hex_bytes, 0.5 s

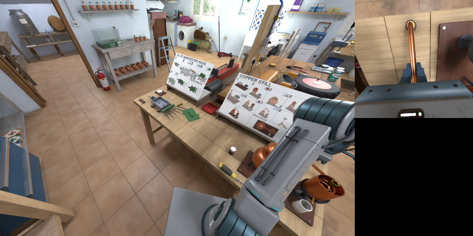R 691 606 290, 0 100 0, -71 0 -71, 13. Base. Camera 690, 0 70 71, 100 0 0

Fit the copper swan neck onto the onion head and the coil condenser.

8058BB516800800800FFF800800800
